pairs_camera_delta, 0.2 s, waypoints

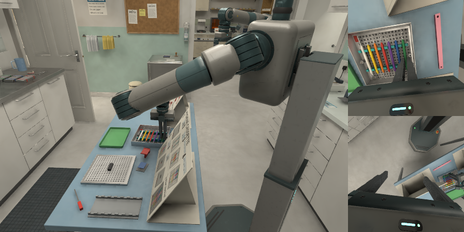R 294 -351 1284, -1 89 46, -67 33 -66, 128. L -64 120 1185, -1 89 46, 99 7 -10, 8. Base. Camera 682, 1 -89 -46

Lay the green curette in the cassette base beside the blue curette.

R: position x=+0 y=+0 z=+0 | L: position x=+0 y=+5 z=+3 rotation rx=-0.1 ry=+0.0 rz=+0.0 grip=+15 | base forward=+0 left=+0 turn_left=+0.0
